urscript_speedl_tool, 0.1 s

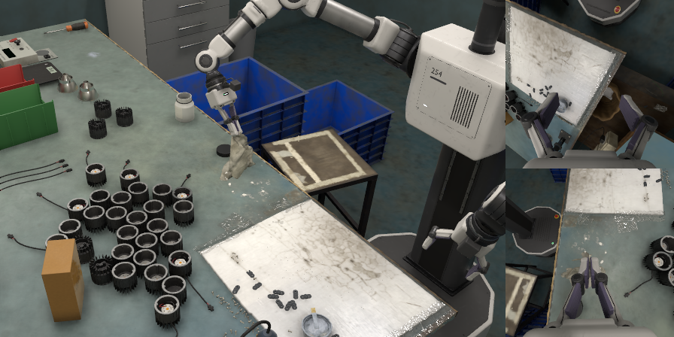R -17 890 1391, 41 79 -46, -74 0 -67, 2. L 451 850 838, -21 94 27, 81 32 -50, 96. Camera 1060, 2 59 80, 100 -4 0

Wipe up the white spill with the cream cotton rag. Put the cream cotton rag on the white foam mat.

speedl(in_tool([0.053, -0.011, -0.157, 0.01, 0.24, -0.05]), a=5) # right
rq_move(251) # right
speedl(in_tool([0.002, -0.002, 0.000, 0.00, 0.00, 0.00]), a=5) # left
rq_move(0) # left
